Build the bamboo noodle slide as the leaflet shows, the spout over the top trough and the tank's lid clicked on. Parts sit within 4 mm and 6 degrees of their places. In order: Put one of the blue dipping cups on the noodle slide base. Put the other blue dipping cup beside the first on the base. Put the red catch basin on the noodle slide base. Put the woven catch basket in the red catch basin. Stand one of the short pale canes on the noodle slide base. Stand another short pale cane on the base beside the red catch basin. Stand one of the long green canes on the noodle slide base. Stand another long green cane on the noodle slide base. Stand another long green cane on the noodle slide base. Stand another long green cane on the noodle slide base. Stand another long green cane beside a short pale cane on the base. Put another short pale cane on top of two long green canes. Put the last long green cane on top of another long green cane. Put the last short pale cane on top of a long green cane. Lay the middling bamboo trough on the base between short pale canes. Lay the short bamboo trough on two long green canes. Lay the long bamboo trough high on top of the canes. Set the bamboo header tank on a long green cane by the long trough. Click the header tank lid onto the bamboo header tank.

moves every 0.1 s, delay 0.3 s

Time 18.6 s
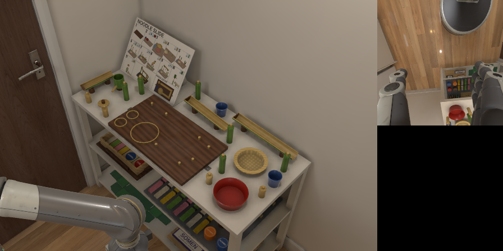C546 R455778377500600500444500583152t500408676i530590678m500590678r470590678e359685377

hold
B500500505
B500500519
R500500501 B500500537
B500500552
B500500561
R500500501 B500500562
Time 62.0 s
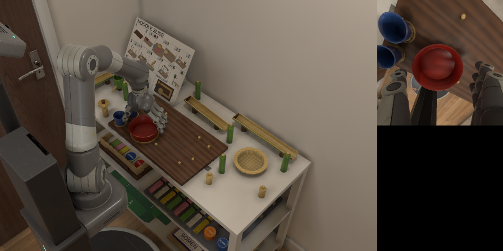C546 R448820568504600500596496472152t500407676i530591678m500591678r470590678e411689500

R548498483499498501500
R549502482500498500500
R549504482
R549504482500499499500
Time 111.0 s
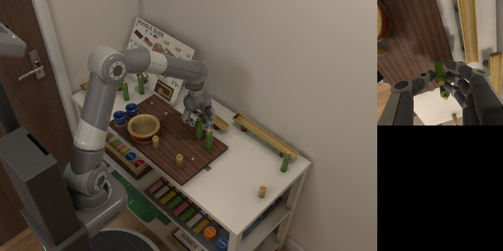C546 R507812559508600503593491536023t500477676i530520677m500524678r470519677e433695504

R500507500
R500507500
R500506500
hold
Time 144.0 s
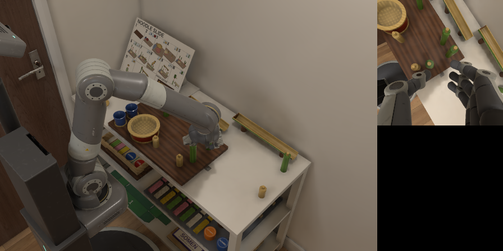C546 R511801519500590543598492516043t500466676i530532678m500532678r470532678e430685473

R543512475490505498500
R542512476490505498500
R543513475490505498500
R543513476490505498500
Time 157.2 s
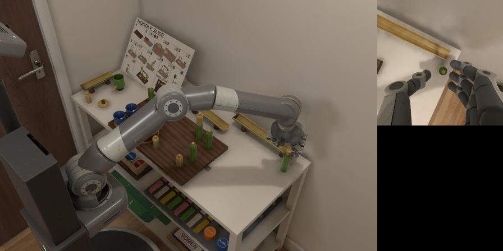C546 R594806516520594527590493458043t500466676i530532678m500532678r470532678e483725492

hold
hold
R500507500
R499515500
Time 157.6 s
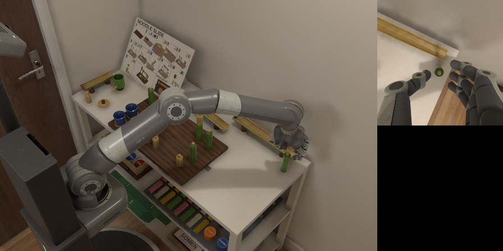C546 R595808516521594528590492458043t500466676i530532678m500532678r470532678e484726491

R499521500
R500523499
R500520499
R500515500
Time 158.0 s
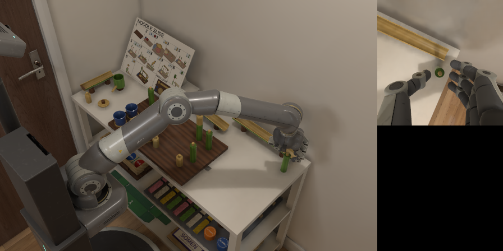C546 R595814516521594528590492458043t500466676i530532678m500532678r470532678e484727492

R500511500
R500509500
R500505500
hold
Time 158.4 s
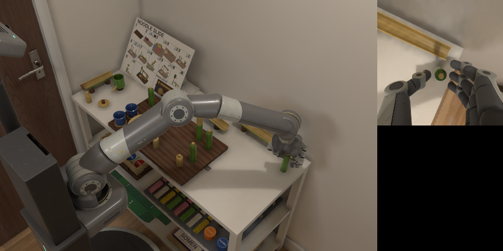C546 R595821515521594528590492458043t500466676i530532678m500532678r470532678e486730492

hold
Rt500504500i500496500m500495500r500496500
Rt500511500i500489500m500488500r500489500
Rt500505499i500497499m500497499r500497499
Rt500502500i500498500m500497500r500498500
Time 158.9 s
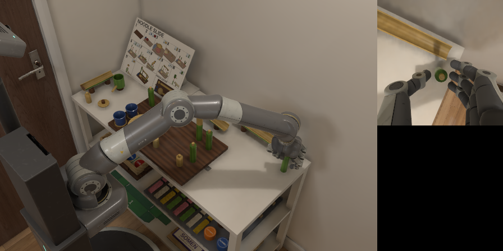C546 R595822515521594528590492458043t500466676i530532678m500532678r470532678e486730492

Rt500504500i500495500m500496500r500495500
Ri500496500r500496500
Ri500495500r500495500
Rt500503499i500498499m500497499r500499499
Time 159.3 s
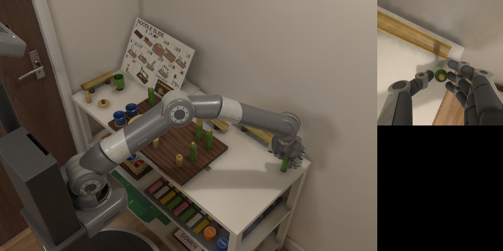C546 R595822515521594528590492458030t500472675i530526678m500526678r470526678e486730492

Rt500509497i500496499m500494498r500496499
Rt500512495i500495498m500492497r500495498
R500499500t500510497i500497499r500496499
R500495500i500497499m500490497r500497499
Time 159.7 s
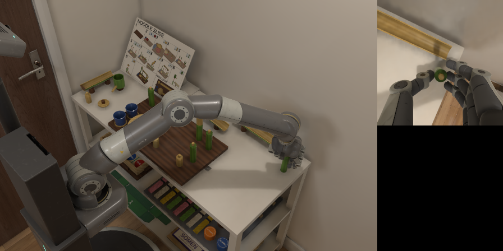C546 R595822515521594528590492458024t500475676i530521678m500523679r470521677e486730492

R500490500t500506498
R499484500t500505499i500499500r500499500
R499480500
R500480500t500504499m500490498r500500501
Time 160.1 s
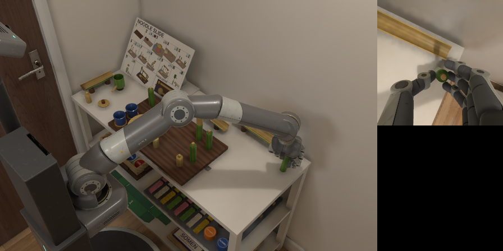C546 R595821515521594528590492458023t500479675i530517676m500525679r470517676e485729492

R500485500i500501501m500492498r500501501
R500492500t500504499
Rt500503499i500501501m500493498r500501500
Rt500502499i500501500r500502500
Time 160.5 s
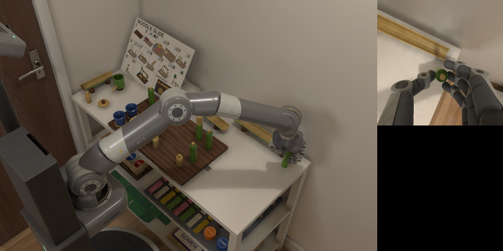C546 R595813515521594528590492458023t500478675i530517676m500524679r470517677e484727491

Rt500501499i500501500m500494498
R498499501t500501500
R491495506m500493498e491492507
R482491512t500505499m500493498r500499500
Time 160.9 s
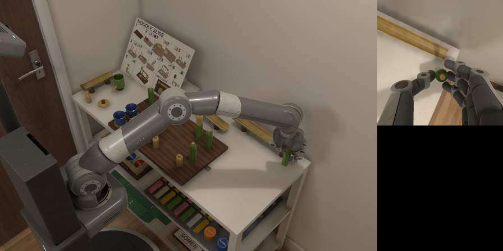C546 R595812515521594528590492458023t500477675i530518677m500524679r470518677e484727491

R471489520i500499500
R464489524
R459490527
R457490528
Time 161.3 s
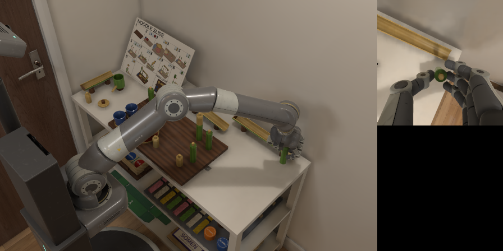C546 R591810518521594528590492458024t500476676i530519677m500523678r470519677e480723494

R456491529t500504499i500501500m500495498r500501500
R456491529t500503499
R456491529
R456491529
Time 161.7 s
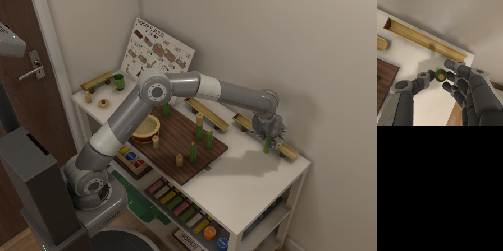C546 R572805532522594528590492457023t500476676i530518677m500523679r470518677e462708500

R456491529500500500500m500494499
R457491529t500504499
R457490529
R457491530
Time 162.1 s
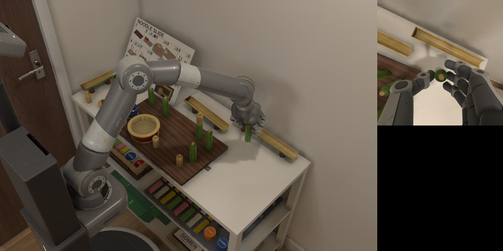C546 R553801545522594528590492457024t500476676i530519677m500523678r470519677e447699501

R456491529
R456491529
R457491529t500503499
R457491529
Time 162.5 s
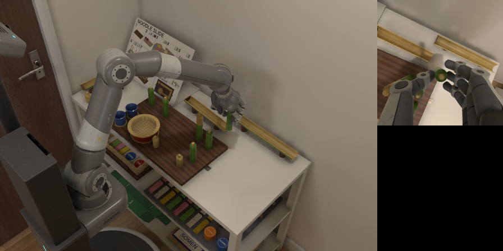C546 R534797558522593528590491457024t500476676i530519677m500523679r470519677e434693501

R457491529
R456491529e478496500
R456491529
R456492529
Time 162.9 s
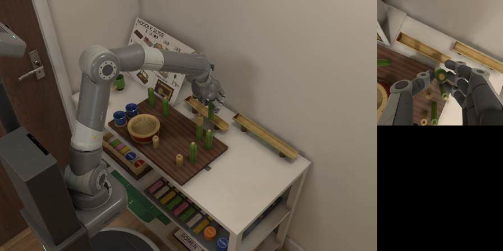C546 R515793571522594528590491457024t500476676i530519677m500523679r470519677e424690500

R457491529
R457491529
R456491529
R456491529
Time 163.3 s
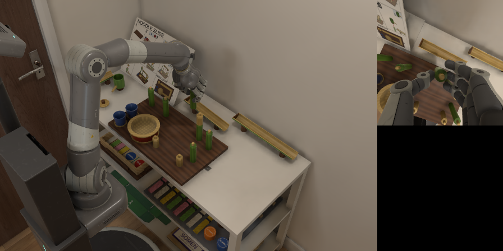C546 R496789585522594528590491457024t500476676i530519677m500523679r470519677e415689500

R457491529
R457493529
R457494529
R457496528
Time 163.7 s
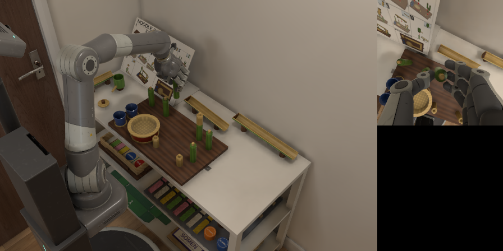C546 R479786596522594528590491457024t500476676i530519677m500523679r470519677e410689500

R462500525
R470504520
R481507513
R490509507
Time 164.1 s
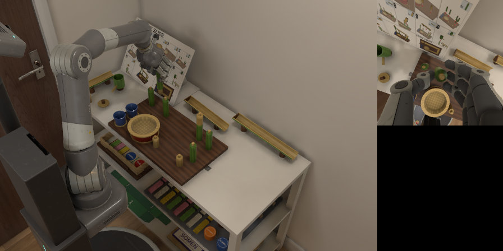C546 R460783609522594527590491457024t500476676i530519677m500523679r470519677e404691505

R496506502
hold
hold
hold
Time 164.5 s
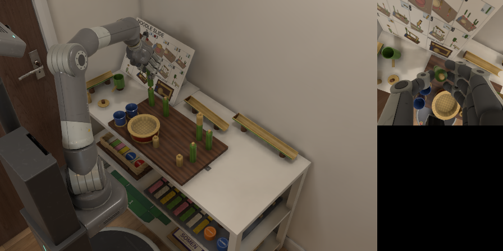C546 R451786616522594527590491457024t500476676i530519677m500523679r470519677e401693509

hold
hold
R501501499
R501503498500500501500
R500506499
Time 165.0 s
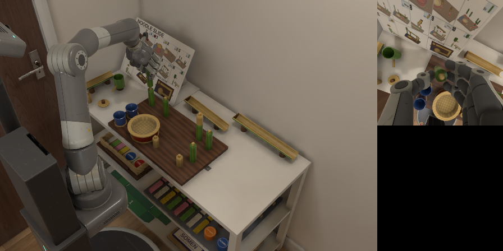C546 R451787616522594528590492458024t500476676i530519677m500523679r470519677e401693509

R500507499
R500507500
R500507500
R500507500
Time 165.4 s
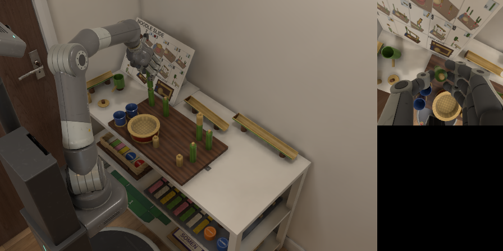C546 R451788615521594528590492457024t500476676i530519677m500523679r470519677e401693509

R500507500
hold
hold
hold
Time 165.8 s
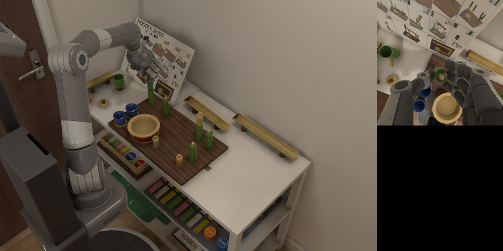C546 R451792616521594528590493457024t500476676i530519677m500523679r470519677e401694510

Rt500502499m500495498
R500499500t500501500m500498500
R500498500t500499500i500501500m500501500r500501500
R500497500t500498500i500503500m500503500r500503500
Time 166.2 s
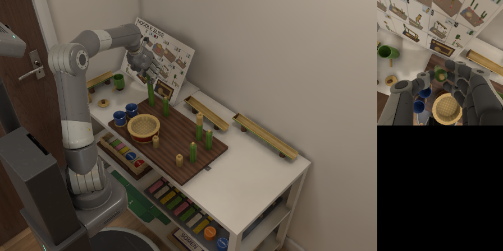C546 R451792616521594528590492457024t500476676i530519677m500523679r470519677e401694510

R500492500t500497500i500504500m500504500r500504500
R500485500t500495500i500505500m500504500r500505500
R500475499t500492500i500510501m500508500r500510501
R500468500499500500500t500493500i500509501m500506499
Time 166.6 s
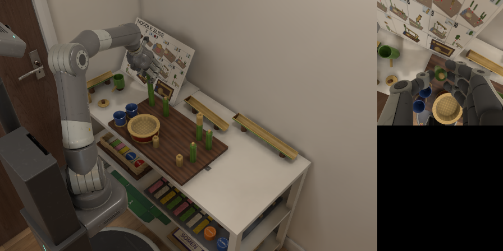C546 R451791616521594528590492458028t500474676i530521677m500526679r470521677e401693510

R495470500m500504499r500507501
R488478502498499500500m500501499e494500498
R477490504497498501500i500502500
R466502506496497502500
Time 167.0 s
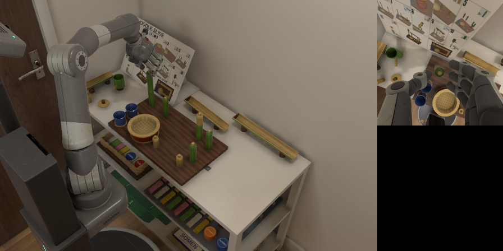C546 R451780615521594527590492458041t500467676i530530678m500532679r470529678e402692507

R459513507495496502500
R455519507495495502500
R454524507495495502500
R454526507494496502500
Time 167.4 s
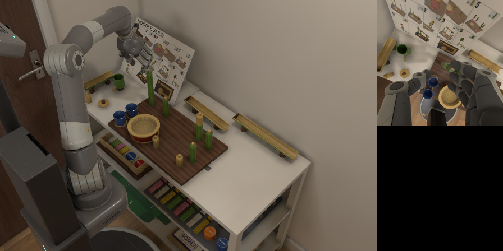C546 R437778618518596523592492462043t500466676i530532678m500532678r470531678e398693509

R455527508494496501500
R455527508495496501500
R455526507495496502500
R455526506495495502500
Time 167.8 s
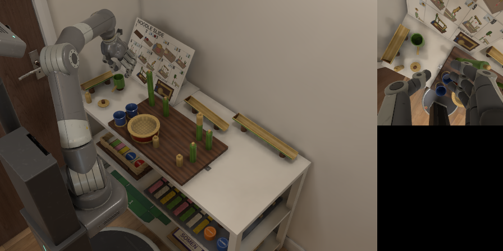C546 R419788621514598516594492468043t500466676i530532678m500532678r470531678e393697514

R456527507495495502500
R455527507495496502500
R456528507495496501500
R457528507495496501500
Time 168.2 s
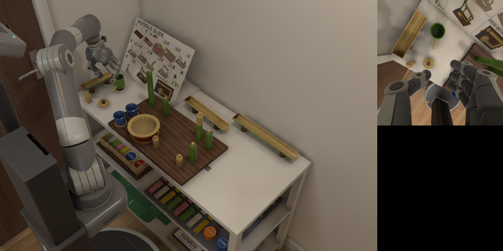C546 R396801625511599508597491476043t500466676i530532678m500532678r470531678e385706524

R463527506496496501500
R470525505497497501500
R480520503498498501500
R488515502499499501500
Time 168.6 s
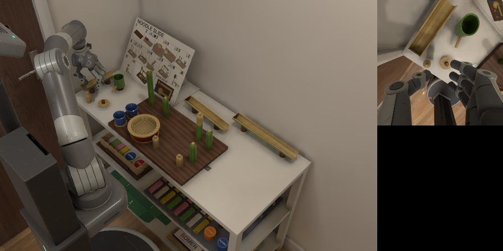C546 R380812628510600501598491482043t500466676i530532678m500532678r470531678e379714531

R495508501
R499502500
hold
hold
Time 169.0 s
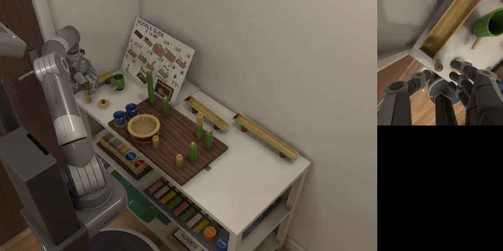C546 R372820629509600499598491485043t500466676i530532678m500532678r470531678e375722536

hold
hold
hold
R501499500
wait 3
R500507500
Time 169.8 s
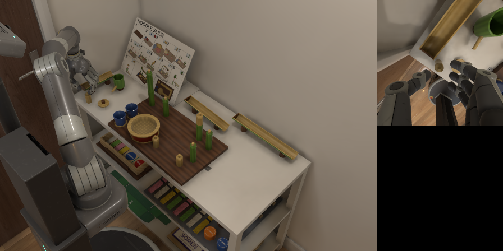C546 R372820629509600499598491485043t500466676i530532678m500532678r470531678e375722536

R500515499
R500521499499500500500
R500521500
R500518500
R500514500
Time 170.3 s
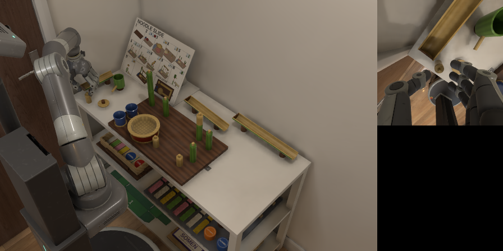C546 R372823629509600499598491485043t500466676i530532678m500532678r470531678e375723537

R500510500
R500508500
hold
R500501500
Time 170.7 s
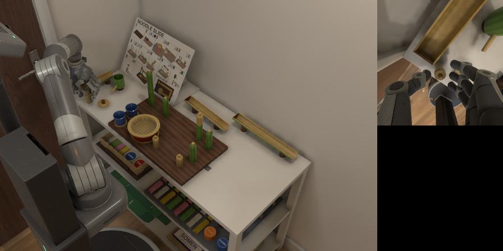C546 R372832629509600498598491485043t500466676i530532678m500532678r470531678e375727539

R500500500
hold
Rt500505500i500496500m500496500r500495500
Rt500511500i500488500m500488500r500489500
Rt500506498i500497499m500498499r500497499
Rt500503500i500498500m500498500r500497500
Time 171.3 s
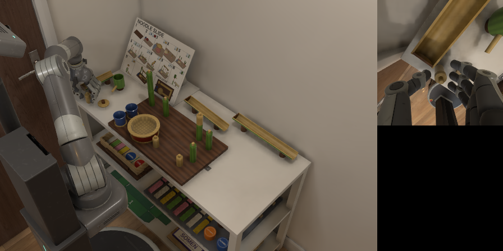C546 R372834629509600498598491485043t500466676i530532678m500532678r470531678e375727539

Rt500502500i500499500m500499500
Rt500509498i500494499m500494499r500494499
Rt500502500i500497500m500498500r500497500
Rt500499500i500496500r500497500
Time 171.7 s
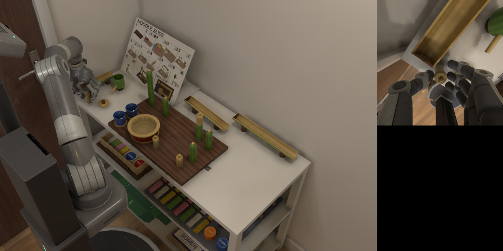C546 R372834629509600498598491485030t500473676i530526678m500527678r470525678e375727539

Rt500504499i500499500m500497500r500499500
Rt500511496i500496498m500494498r500495498
R500499500t500515495i500495498m500492498r500494498
R500495499t500511496
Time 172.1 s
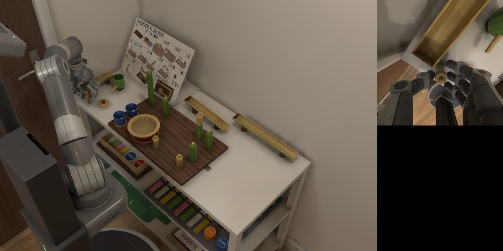C546 R372834629509600498598491485026t500475675i530521678m500525678r470521678e375727539

R500490499t500509497m500489497
R500484500t500507498i500498500
R500480501t500505499i500499500m500490497
R500481500t500504499r500501500
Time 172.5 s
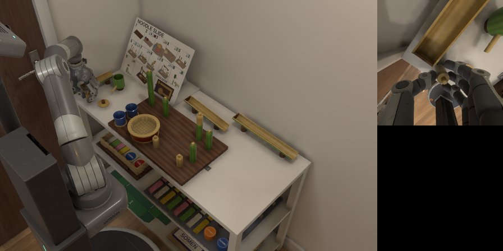C546 R372833629509600498598491485023t500481674i530517676m500527678r470516676e375727539

R500485499t500504499i500501501m500491498r500501501
R501491500t500503499m500492498
Rt500502500i500502501r500501501
Rm500493499
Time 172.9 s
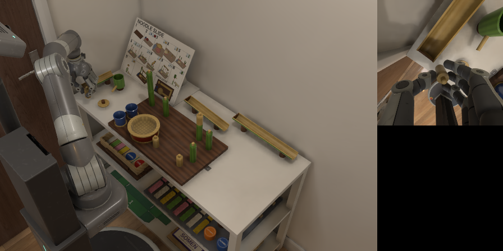C546 R372825629508600498598491485023t500480675i530516676m500526678r470516676e375724537

Rt500501500r500501501
R500498499t500501500i500502501m500495499r500502501
R500488499t500501500
R500475500t500501500i500502501r500502500
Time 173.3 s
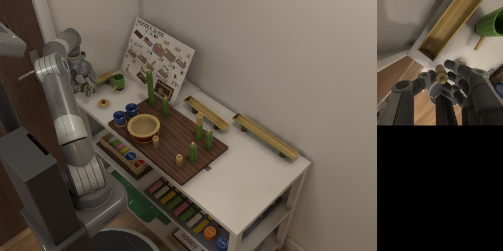C546 R372823629509600498598491485024t500478676i530518677m500525679r470517677e375724537

R500462500t500500499i500502500m500496499
R501455500m500497499
R504456498r500501500
R510461497t500502500m500496499
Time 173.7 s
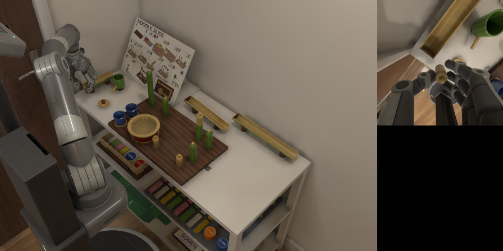C546 R372813629509600499598491485025t500477676i530520678m500525679r470519678e376720535

R522466494t500505499i500498500m500495499r500499500
R535470490t500507498i500497499m500494498r500497499
R544476486
R549481485
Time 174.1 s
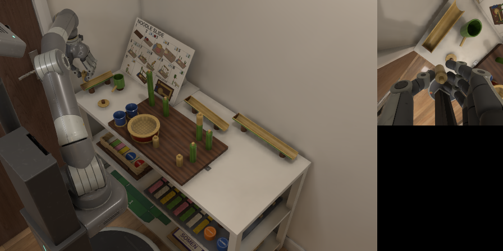C546 R375798628509600499598491485025t500476676i530521678m500524678r470520678e378716532

R550485485t500504499i500500501m500495499r500500501
R551487485t500503499r500501500e516485487
R551488485i500501500
R550488485t500502500i500501500r500501500
